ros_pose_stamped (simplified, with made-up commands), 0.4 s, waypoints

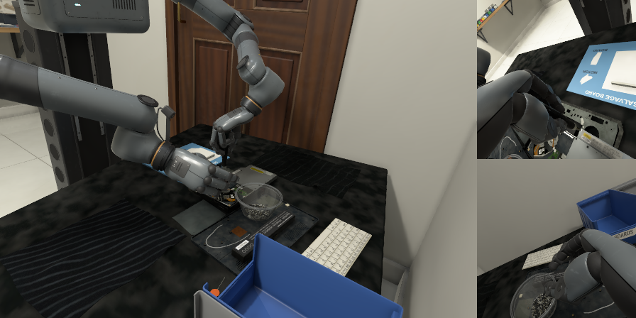R 546 -9 635, 30 81 -50, 94 -34 1, 9, tips 17 29 123, 25 64 125, 6 44 75, -13 40 67. L 412 152 611, -2 1 -100, 57 82 -1, 8, tips 16 -34 123, 25 -58 124, 6 -59 124, -14 -43 56. Base. Camera 883 -468 960, -50 74 -44, 81 59 7
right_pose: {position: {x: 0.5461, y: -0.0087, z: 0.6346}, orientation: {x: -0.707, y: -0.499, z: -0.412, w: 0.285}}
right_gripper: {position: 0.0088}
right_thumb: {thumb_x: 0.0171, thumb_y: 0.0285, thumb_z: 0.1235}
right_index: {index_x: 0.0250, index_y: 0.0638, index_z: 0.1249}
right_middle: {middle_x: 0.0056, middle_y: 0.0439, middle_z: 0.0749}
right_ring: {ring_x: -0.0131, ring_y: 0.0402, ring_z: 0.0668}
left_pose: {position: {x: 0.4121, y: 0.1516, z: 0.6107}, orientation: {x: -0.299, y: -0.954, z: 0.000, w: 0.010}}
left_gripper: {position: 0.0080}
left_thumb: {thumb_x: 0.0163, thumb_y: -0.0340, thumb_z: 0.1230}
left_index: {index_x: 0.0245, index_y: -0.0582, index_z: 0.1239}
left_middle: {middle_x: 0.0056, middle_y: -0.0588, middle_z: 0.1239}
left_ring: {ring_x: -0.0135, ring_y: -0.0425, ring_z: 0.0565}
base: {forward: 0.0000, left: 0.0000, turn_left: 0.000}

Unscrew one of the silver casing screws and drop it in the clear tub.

right_pose: {position: {x: 0.5461, y: -0.0086, z: 0.6345}, orientation: {x: -0.707, y: -0.499, z: -0.412, w: 0.285}}
right_gripper: {position: 0.0083}
right_thumb: {thumb_x: 0.0170, thumb_y: 0.0288, thumb_z: 0.1234}
right_index: {index_x: 0.0249, index_y: 0.0640, index_z: 0.1249}
right_middle: {middle_x: 0.0056, middle_y: 0.0433, middle_z: 0.0745}
right_ring: {ring_x: -0.0131, ring_y: 0.0408, ring_z: 0.0665}
left_pose: {position: {x: 0.4118, y: 0.1507, z: 0.6076}, orientation: {x: 0.055, y: -0.998, z: 0.002, w: 0.011}}
left_gripper: {position: 0.0000}
left_thumb: {thumb_x: 0.0221, thumb_y: -0.0700, thumb_z: 0.1051}
left_index: {index_x: 0.0226, index_y: -0.0367, index_z: 0.1133}
left_middle: {middle_x: 0.0056, middle_y: -0.0403, middle_z: 0.1133}
left_ring: {ring_x: -0.0134, ring_y: -0.0424, ring_z: 0.0566}
